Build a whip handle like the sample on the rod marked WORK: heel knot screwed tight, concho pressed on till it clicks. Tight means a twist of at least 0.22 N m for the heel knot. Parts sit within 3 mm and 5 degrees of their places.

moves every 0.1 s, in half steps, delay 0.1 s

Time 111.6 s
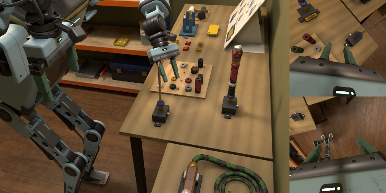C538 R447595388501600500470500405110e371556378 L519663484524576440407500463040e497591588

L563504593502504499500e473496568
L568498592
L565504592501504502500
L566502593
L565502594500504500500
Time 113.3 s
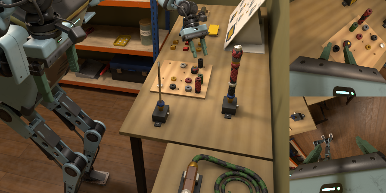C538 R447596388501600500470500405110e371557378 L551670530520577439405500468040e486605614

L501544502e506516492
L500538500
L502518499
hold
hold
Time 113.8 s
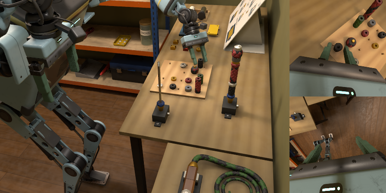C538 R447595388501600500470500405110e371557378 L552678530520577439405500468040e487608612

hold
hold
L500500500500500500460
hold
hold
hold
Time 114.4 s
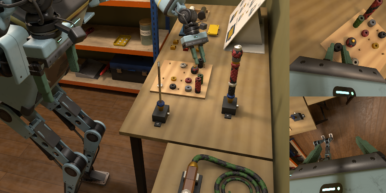C538 R447596388501600500470500405110e371557378 L552678530520577439405500468023e487608612

hold
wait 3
L500474500
L496446495
L483432473
L467434447500498500500
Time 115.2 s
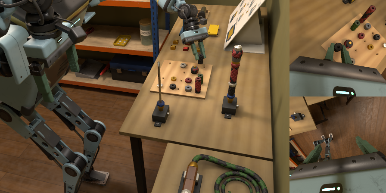C538 R447595388501600500470500405110e371557378 L550669528521577439405500468023e487603613

L457438432
L453442424500498500500e510448474
L452444423500498500500
L452444423500498500500
L453446427
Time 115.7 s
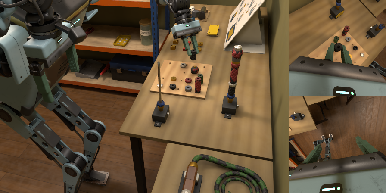C538 R447596388501600500470500405110e371557378 L538653508522577440406500466023e489590606

L452446426500498500500
L452446426498496501500e508444450
L453446424
L453446424500498500500e507458448
L452446426500498500500e509474448
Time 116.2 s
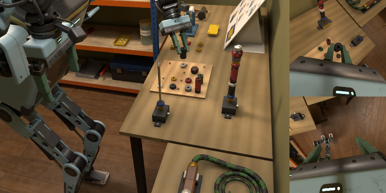C538 R447596388501600500470500405110e371557378 L525638488523577440407500464023e491577593

L452444426500496500500
L455444426
L453444424500498500500
L453446424500498500500
L453454424
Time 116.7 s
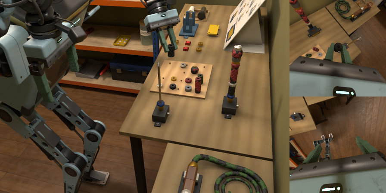C538 R447596388501600500470500405110e371557378 L513623468525577441408500461023e491568576

L452466426498498501500e498484432
L459480438e500494440
L473494455
L485500476499500498500
hold
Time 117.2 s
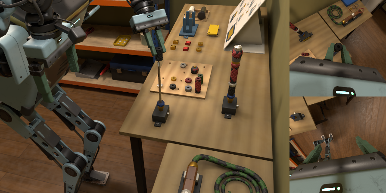C538 R447596388501600500470500405110e371557378 L504619453526577441408500460023e491565562

hold
hold
hold
hold
L500506500
L500510500
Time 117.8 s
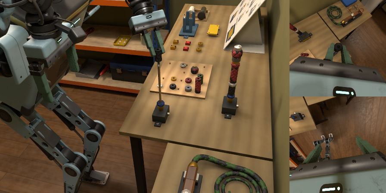C538 R447596388501600500470500405110e371557378 L503619453526576441408500460023e491565562

L500514500
L500514500
L500510500
hold
hold
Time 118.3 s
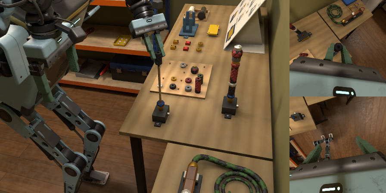C538 R447596388501600500470500405110e371557378 L503622453526576441408500460023e491566562

hold
L502526499
L502554499
L500580500
L500598500e517538483
L502604499e519546479
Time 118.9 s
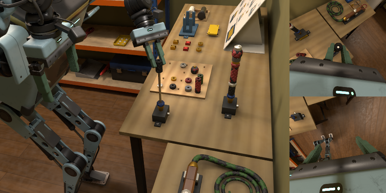C538 R447596388501600500470500405110e371557378 L503635453526577441408500460023e495572559

L500602500e520552481
L500598500e520556484
L500584500
L503560500
L501538502
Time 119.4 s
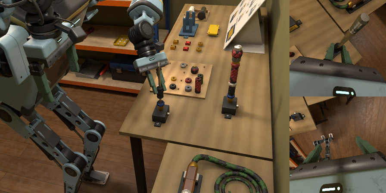C538 R447596388501600500470500405110e371557378 L503660453526577441408500460023e499587555

L500518500
hold
hold
hold
L500508500501500502522
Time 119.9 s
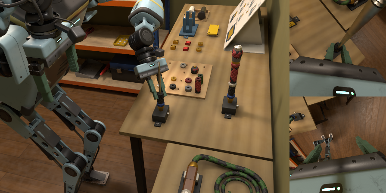C538 R447596388501600500470500405110e371557378 L503663453526576441408500460023e500588555

hold
hold
hold
L498486510
L493468529e494468528
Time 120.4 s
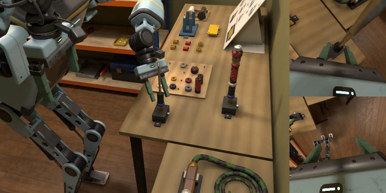C538 R447596388501600500470500405110e371557378 L503663454526577441408500460045e500588556

L498464554500508500500
L511476579500522500500
L520496584500528500500e487472588
L526506572500526500500
L524510558503522500500e483468540
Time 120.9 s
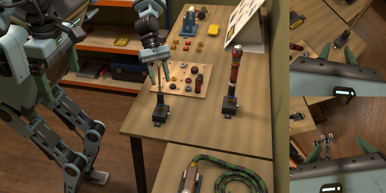C538 R447596389501600500470500405110e371557378 L506659473515576437403500477045e497580575

L523510553502520499500e489488543
L523510553500520500500e498532564
L524514555500522500500e503566576
L526512557500522500500e498576577
L528514565500526500500e492592582
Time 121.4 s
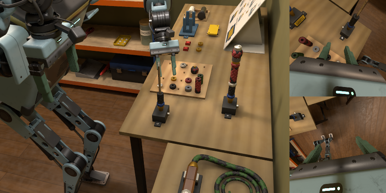C538 R447595388501600500470500405110e371557378 L513661487503577436400500495045e496589592

L532516580502532499500e483592576
L536520592502534499500
L542520598500536500500
L542522598500538500500
L539520595499538498500
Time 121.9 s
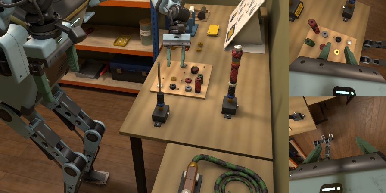C538 R447596388501600500470500405110e371556378 L523666512483577438404499526045e490607608

L539522595500538497500
L539524595502536499500
L530530574500528500500e506512492
L517538540500516500500
L507534515502508499500
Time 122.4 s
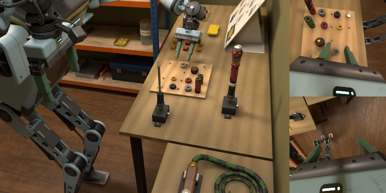C538 R447596388501600500470500405110e371558378 L531674532467576444414500551045e490612608

L501514502
hold
L500502500
hold
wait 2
L500512500
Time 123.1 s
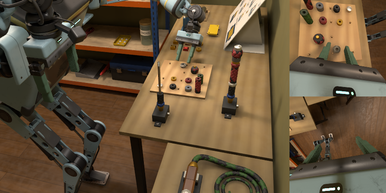C538 R447596388501600500470500405110e371557378 L532676533467577445415500552045e490613607

L500524500
L500528500
L500522500
L499512498
hold
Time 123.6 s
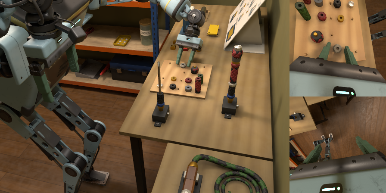C538 R447596388501600500470500405110e371557378 L531682532467577445415500552045e491615606

L500500500
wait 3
L500500500500500500460
L500500500500500500460
L500500500500500500465
hold
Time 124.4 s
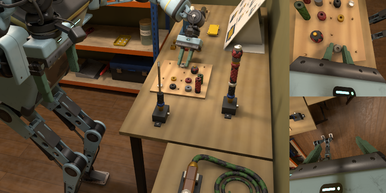C538 R447596388501600500470500405110e371557378 L531682532467577445415500552028e491615606

hold
hold
L500472500
L498442494500498500500
L489428465500486500500
L478428432500476500500e495462509
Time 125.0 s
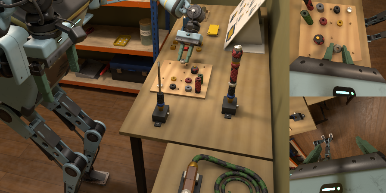C538 R447596388501600500470500405110e371557378 L531672530469577444413500548028e490611608

L471430415500470500500e500456500
L470434413498468501500
L470438413498466501500
L470440413498466501500
L470438413500466500500
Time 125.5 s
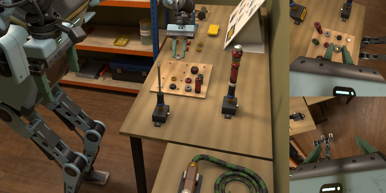C538 R447596388501600500470500405110e371557378 L523654506487577437402500521028e491601606

L470438413500466500500e512442461
L471438415498468501500e512434451
L471438415498468501500e509424441
L473438416500466500500
L470440416500466500500
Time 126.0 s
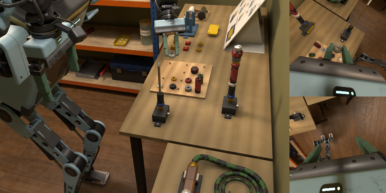C538 R447595388501600500470500405110e371557378 L515637483507577436401501490028e493581592

L470440416498466501500
L470440416498466501500e487430412
L470446413498470501500e489448408
L469458414500476500500e494470411
L473476429500484500500e502494426
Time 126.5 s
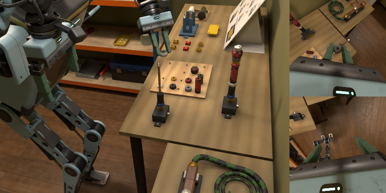C538 R447595388501600500470500405110e371557378 L507623460524577441407501463028e491565568

L480492447
L490498472498498501500
hold
hold
L500500500
